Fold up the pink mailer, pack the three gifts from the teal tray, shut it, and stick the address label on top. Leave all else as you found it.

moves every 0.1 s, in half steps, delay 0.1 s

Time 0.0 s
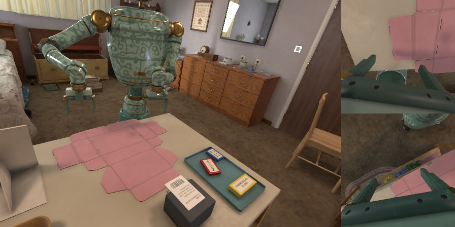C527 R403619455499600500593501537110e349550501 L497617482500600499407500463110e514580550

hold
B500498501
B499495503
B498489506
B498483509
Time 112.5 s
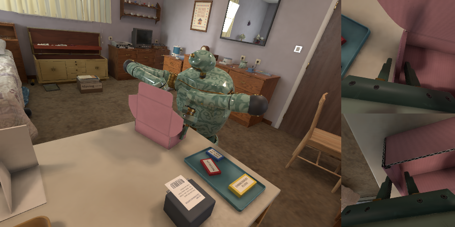C527 R482626472468587462578501438032e449570544 L529626438471587460421502561033e604564420

R505430519502510488500 L532416501511472510500
R494456515504520476503 L546436479519448517500
R486470512505524470500 L555462458523436522500
R486470512505524470500 L562482445525432522503
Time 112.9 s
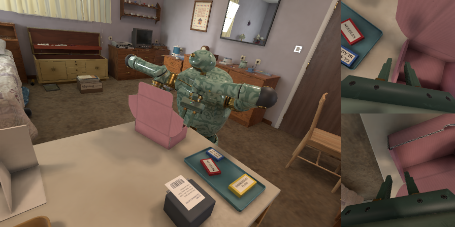C527 R484612476473590465573495432034e449564549 L536609438472587460411492545033e613557422

R486470514503524470500 L564494441525432522500
R482472511502524472500 L562500441523432522509
R480474511504524472500 L561504439523432522500
R480472511505524470503 L561506437523432522507
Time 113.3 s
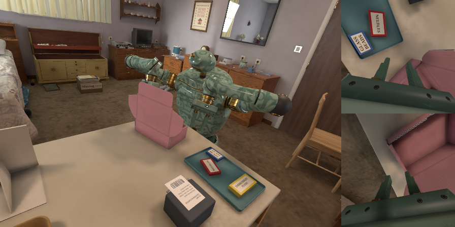C527 R480606479488595470557482420035e447566555 L549607426476590464404472494043e630563420

R478472509503524470500 L563508437523432522500
R478474509503524470504 L561508439523434522508
R476476508503526470500 L561508437523434522500
R477476506504524472500 L561508439521434520507
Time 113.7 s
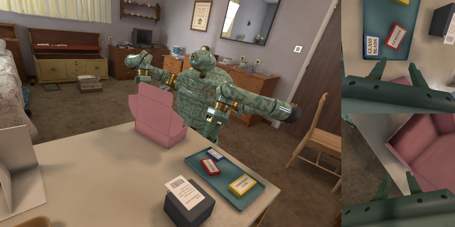C527 R475600481504596474537474411041e446568560 L562608412477592469426463444058e645572421

R475476506504524472500 L561508439521432520500
R477474506503524470500 L559508439521432518507
R477474506503524470500 L559508439522432516500
R475476504503524470503 L561508439522430516503
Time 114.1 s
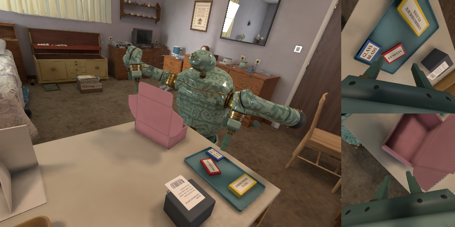C527 R470595482520594474513471405041e445571563 L575610398478594473469467411072e656579425

R476476500503524470500 L559512439522432516500
R474476498504524472504 L555518438520432515500
R475476494504524472500 L548528439520432515500
R476476488503524470500 L542538442520434515500
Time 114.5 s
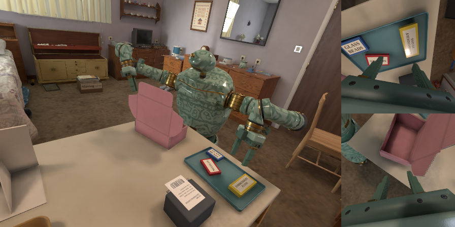C527 R465590482536589471490473404046e445572564 L587613385479595479522483404075e661583427

R478478484503524470500 L529538456516448513500
R479480482503524470500 L517528470511464510500
R479480482503524470500 L506514487505482505500
R479482478502524472504 L503504496
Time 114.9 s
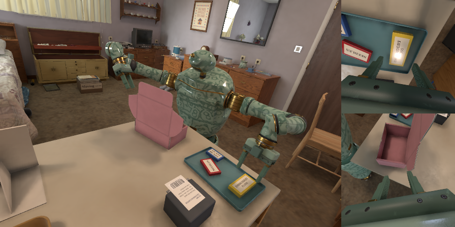C527 R459585479549580465467480408046e444574563 L594621374477596482559499419075e662586428

R479484476502524472500
R481484477503524470500
R486486484503524470500
R492490489502522474500
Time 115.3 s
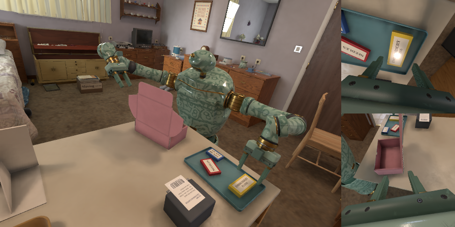C527 R455582474558569457447492415050e444576560 L594622374477596483560500420075e662586428

R495494495501514484500
R498498500501506494500
hold
hold
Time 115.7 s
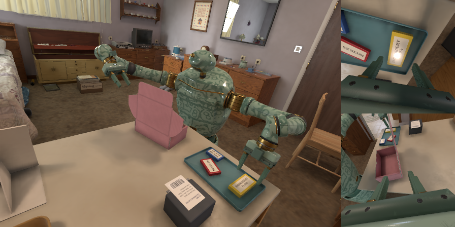C527 R454581472562562451438500422050e444579560 L594621374477596482560500420075e662586428

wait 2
R502498502 L500498500
L498498500
R502496502
R502498502
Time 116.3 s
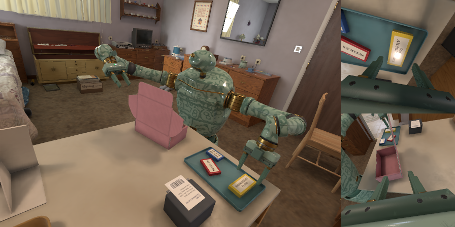C527 R454581472562562451438500422050e444579561 L594621374477596482560500420075e661586428

hold
hold
L499512504
L499530504
L499546504
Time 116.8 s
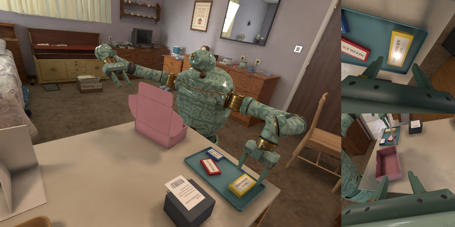C527 R454581473562562451438500422050e444579561 L594622374477596482560500420075e662586428

L499556504
L499548504
L500532502
L502516500
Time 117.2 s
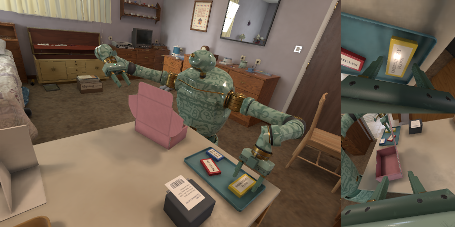C527 R454581473562562451438500422050e444579561 L593633374477596483560500420075e663589428

L502504500
hold
L500498500500498500493
hold
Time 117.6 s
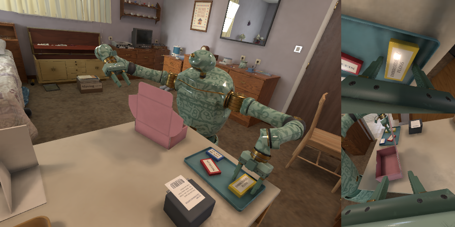C527 R454581473562562451438500422050e444579561 L593635374477596483560500420075e663590428

L502498502500500500493
L502498502
L500498500498500500493
L500498500
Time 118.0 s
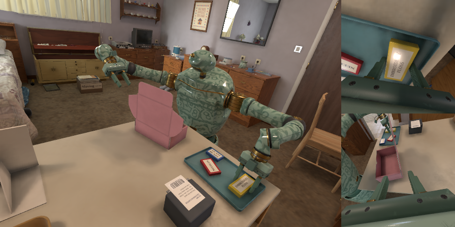C527 R454581473562562451438500422050e444579561 L593635374477596483561500421061e663590429

L500498502500500500493
hold
L502498500500500500493
hold
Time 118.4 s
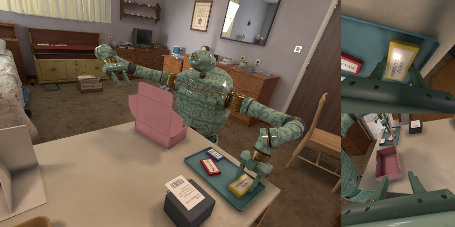C527 R454581473562562451438500422050e444579561 L593635374477596482561500421054e663590428

hold
L500500502
hold
L500494502
L499474506
L498448514
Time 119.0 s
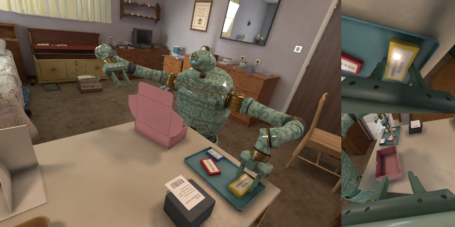C527 R454581473562562451438500422050e444579561 L593635374477596482561500421054e663590428

L488430535500498500500e504478503
L475422555500494500500
L462426573500490500500
L452438583502488500500
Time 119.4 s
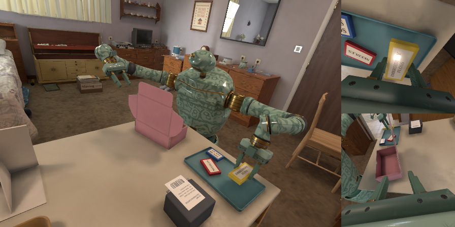C527 R454581473562562451438500422050e444579561 L590622381477595481562499422054e663586429

L446448586502488500500
L442456586502488500500
L434464583502490500500
L426472579502490500500
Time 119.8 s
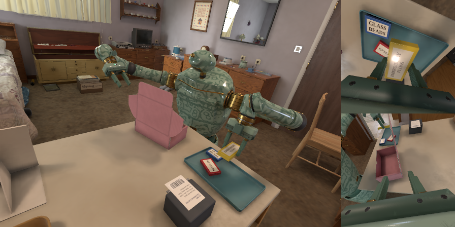C527 R454581473562562451438500422050e444579561 L579610399479595479569500428054e658581426

L419482576500488500500
L413490573500488500500e411464472
L414496571502488500500e406466477
L412498569502490500500e398478480
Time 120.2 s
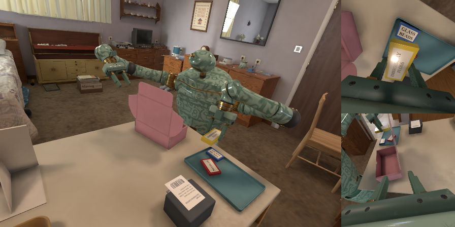C527 R454581473562562451438500422050e444579561 L562606415481596477575499434054e642575419

L410498569500494500500e387482486
L410496569e391480495
L412498569500498502500
L412498569
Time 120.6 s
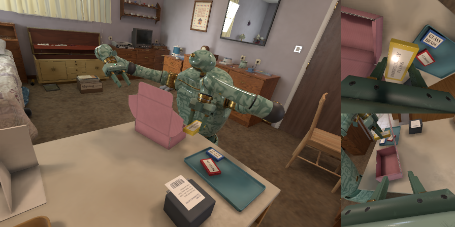C527 R454581473562562451438500422050e444579561 L543606430483596477579499438054e619570417

L412502569
L415512565
L427540553
L443570539
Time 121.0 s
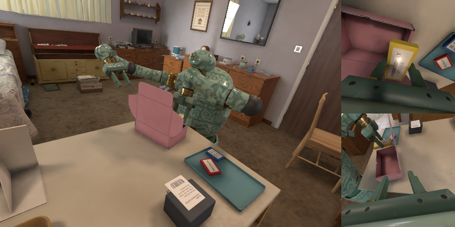C527 R454581473562562451438500422050e444579561 L525607444483596476579499439054e595567421

L466594521
L487600508
L498584500
L500562500
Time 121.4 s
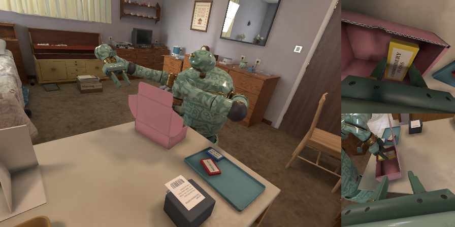C527 R454581473562562451438500422050e444579561 L516625450482596477579500439054e585577421

L500538500
L502524500
L502512500
hold
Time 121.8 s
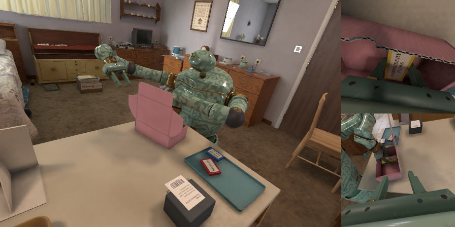C527 R454581473562562451438500422050e444579561 L516635449482596477579500439054e585584421

hold
hold
L502496500500500500514
hold
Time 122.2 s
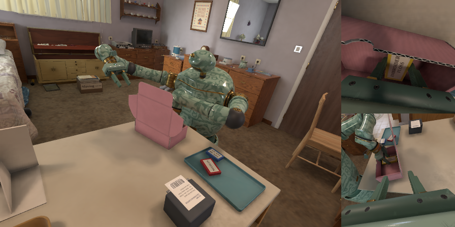C527 R454581473562562451438500422050e444579561 L516636449482596477579500439054e585584421

L502496500
L502492500
L501472504
L503450507
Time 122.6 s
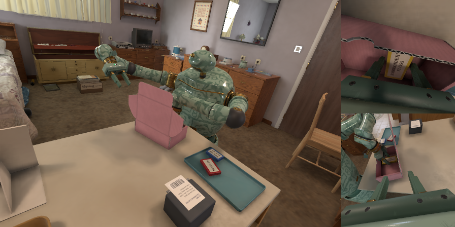C527 R454581473562562451438500422050e444579561 L516634449482596477579500439068e585584421

L507426507
L509410508
L518414499
L528428488
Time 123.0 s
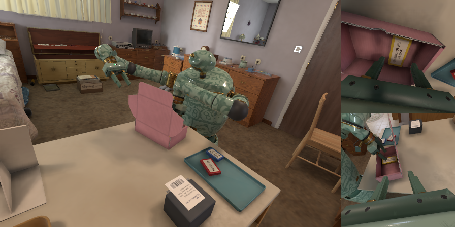C527 R454581473562562451438500422050e444579561 L518618451482596477579500439068e586574422

L540446476
L548460469
L555474462
L558488457500498498503
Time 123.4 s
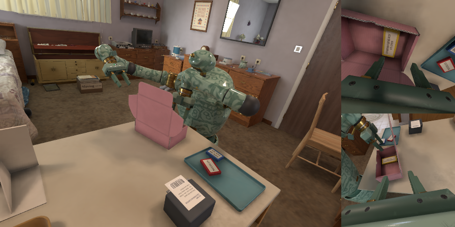C527 R454581473562562451438500422050e444579561 L526607445482596477579500439068e596567420

L558496455500490498500
L558498455500480500505
L558498455498472500500
L556500452498466498500
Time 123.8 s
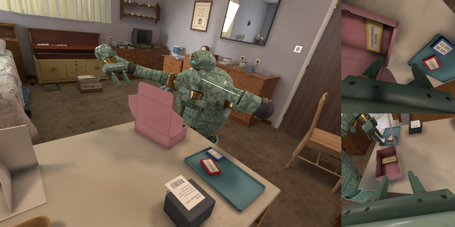C527 R454581473562562451438500422050e444579561 L539606435484596475585501447074e610568418

L553504450500464498500
L551506447500462500505
L549508445498462500500
L543510444498464500500
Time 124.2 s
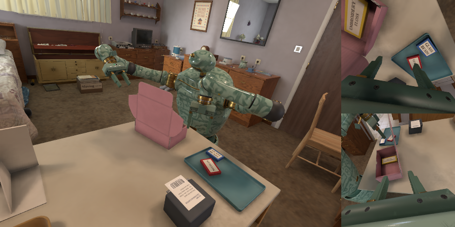C527 R454581473562562451438500422050e444579561 L550608424491596472596500472079e621569417

L540514442500464498500
L538516439500464498503
L534520441498466500500
L532528442498464500500
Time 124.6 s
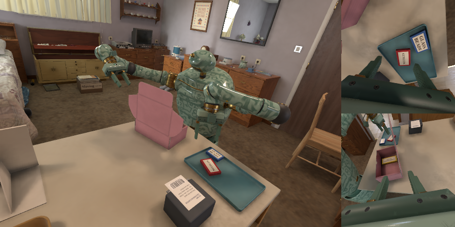C527 R454581473562562451438500422050e444579561 L558611411500596471600500498082e629571417

L529536446500464500500
L526540450500466500500
L521534461498472500500
L512524476498482500500
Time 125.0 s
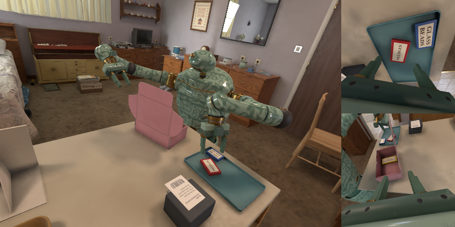C527 R454581473562562451438500422050e444579561 L564619399507596472597500524082e632576417

L506512489498490500500
hold
hold
hold
L500524502500502500500
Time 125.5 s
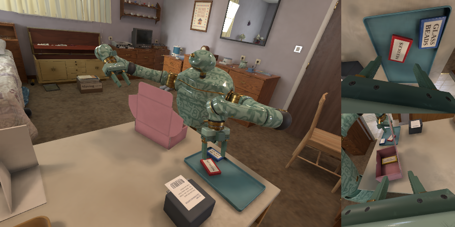C527 R454581473562562451438500422050e444579561 L565621397509596472595500530082e632577416

L501552504
L502566502
L502558502
L502536502
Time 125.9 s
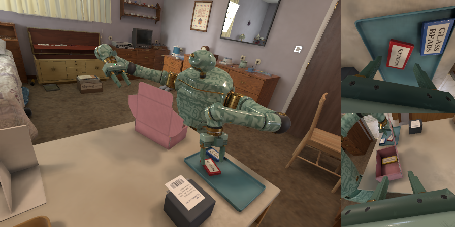C527 R454581473562562451438500422050e444579561 L565631397509596472596500530082e633582416

hold
hold
L500498502500502500493
hold
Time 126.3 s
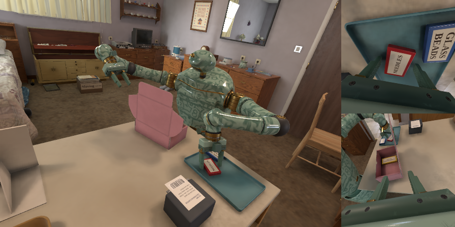C527 R454581473562562451438500422050e444579561 L565635397509596472596500530082e633585415

L500498500500500500493
hold
L502498500500500500493
hold
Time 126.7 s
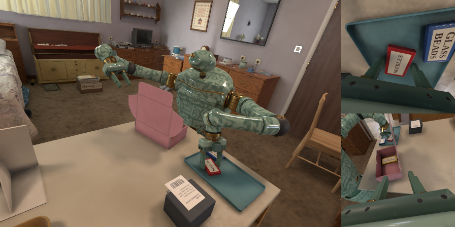C527 R454581473562562451438500422050e444579561 L565635397509596472596500529069e633585415

L502500502500500500493
hold
L500500502500500500493
hold
L500500500500500502493
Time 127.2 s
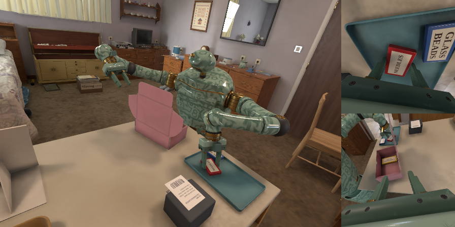C527 R454581473562562451438500422050e444579561 L565635397509596472596499529057e633585415

L500500500500500502504
hold
L502500500500500500500
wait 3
L501480504
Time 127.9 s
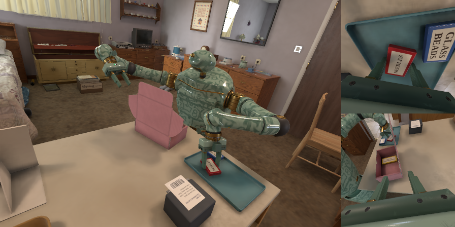C527 R454581473562562451438500422050e444579561 L565635397509596472596500529057e633585415

L498458510
L492438523500508500500
L484430538500516500500
L476436549500526500500
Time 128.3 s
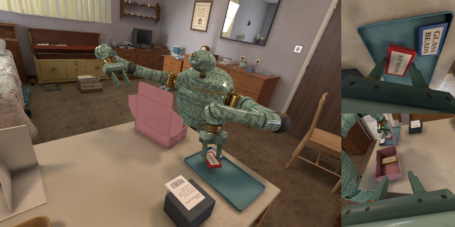C527 R454581473562562451438500422050e444579561 L564626401507596472597500525057e633581416

L468446558500534500500
L464454563500536500500
L461458567500536500500
L457462566502538500500
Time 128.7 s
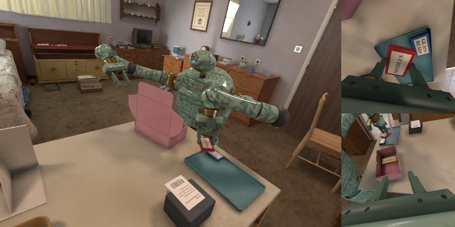C527 R454581473562562451438500422050e444579561 L557615413500595470600500501057e628574416

L453466565502538500500
L449470565500536500500
L443476562500536500500
L438484557502538500500
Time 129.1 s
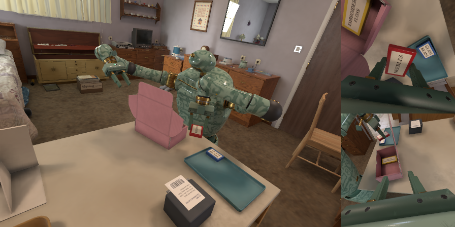C527 R454581473562562451438500422050e444579561 L547608427493595471596499473057e619569417

L433490554502538502500
L431496554502538502500
L431498554500536502500
L431498552500526502500
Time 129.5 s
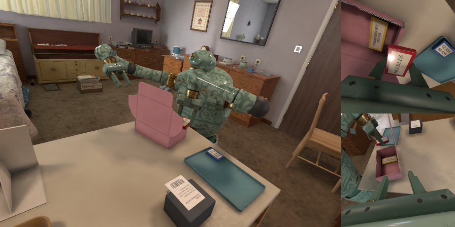C527 R454581473562562451438500422050e444579561 L532606439485596475585499447057e605567419

L431496552500514502500
L429496551
L429498551
L429500551
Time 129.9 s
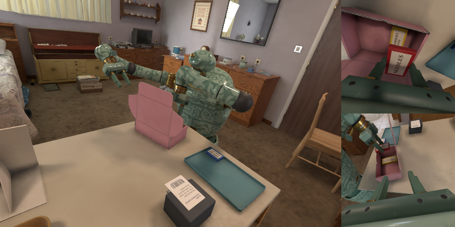C527 R454581473562562451438500422050e444579561 L517606450483596476580499440057e589565424

L431504550e427508539
L436518546
L441538541
L457558528
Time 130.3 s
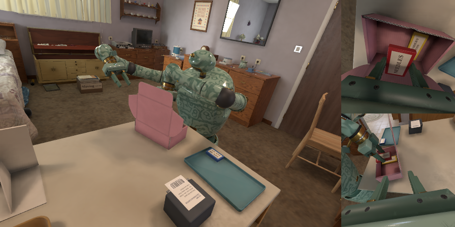C527 R454581473562562451438500422050e444579561 L502608460483596476580499440057e573566432

L473574516
L487584504
L496584499
L500566498
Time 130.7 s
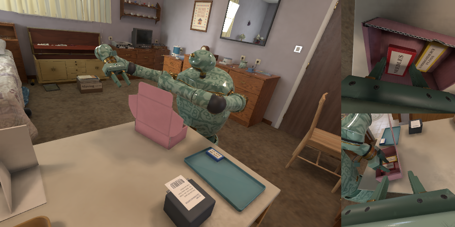C527 R454581473562562451438500422050e444579561 L497625463482596476580500440057e566575435

L502544500
L502530500500500500500
L500522500
hold
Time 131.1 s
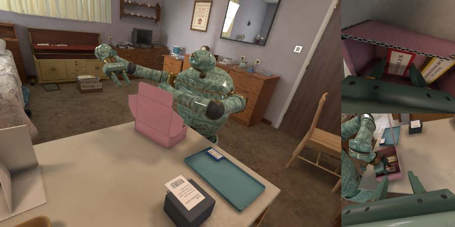C527 R454581473562562451438500422050e444579561 L497634463482596477580500440057e565582434

L502502500
hold
hold
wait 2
L502498502500500500514
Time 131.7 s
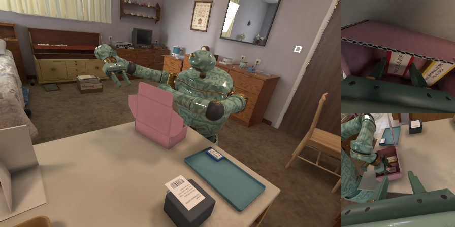C527 R454581473562562451438500422050e444579561 L497635463482596477580500440057e565583433

L502496502
L500494500
L500490500
L504474503
